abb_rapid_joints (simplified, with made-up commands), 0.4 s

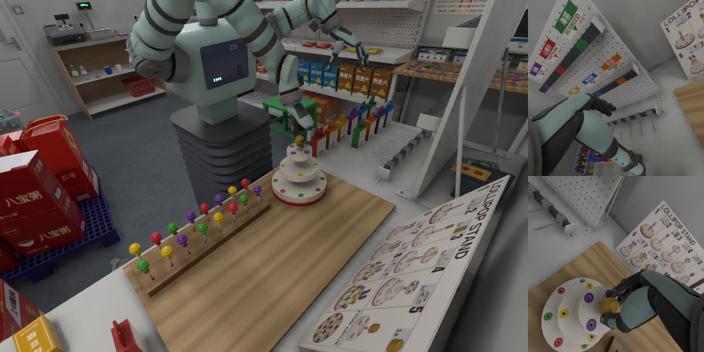R joints 133 26 -128 111 103 -43 120, 417 -9 202, -26 3 -97, 96 -6 -26, 20, tips 12 21 104, 19 54 106, 3 52 105. L joints 112 74 -84 130 118 -115 147, 420 202 357, 0 0 -100, -87 -50 0, 81, tips 13 10 103, 18 -89 104, 3 -90 105. Torso joints 294. Base. Camera 838 -524 577, -60 52 -61, 69 72 -7
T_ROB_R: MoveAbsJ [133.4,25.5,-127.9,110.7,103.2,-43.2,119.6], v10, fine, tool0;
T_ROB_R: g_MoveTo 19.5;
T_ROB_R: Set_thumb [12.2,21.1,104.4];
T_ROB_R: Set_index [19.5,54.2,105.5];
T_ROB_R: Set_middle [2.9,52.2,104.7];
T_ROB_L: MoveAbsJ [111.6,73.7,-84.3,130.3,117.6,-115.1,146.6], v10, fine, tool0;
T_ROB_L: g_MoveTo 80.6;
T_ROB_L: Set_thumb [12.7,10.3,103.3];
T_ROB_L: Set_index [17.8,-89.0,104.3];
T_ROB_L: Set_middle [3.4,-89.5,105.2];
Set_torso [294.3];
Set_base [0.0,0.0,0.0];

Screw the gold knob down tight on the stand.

T_ROB_R: MoveAbsJ [138.2,15.4,-131.6,103.3,132.4,-53.9,149.1], v150, fine, tool0;
T_ROB_R: g_MoveTo 4.5;
T_ROB_R: Set_thumb [17.2,43.3,97.2];
T_ROB_R: Set_index [17.2,38.0,99.6];
T_ROB_R: Set_middle [3.7,47.8,102.8];
T_ROB_L: MoveAbsJ [111.4,73.7,-84.3,130.1,117.4,-115.0,146.4], v10, fine, tool0;
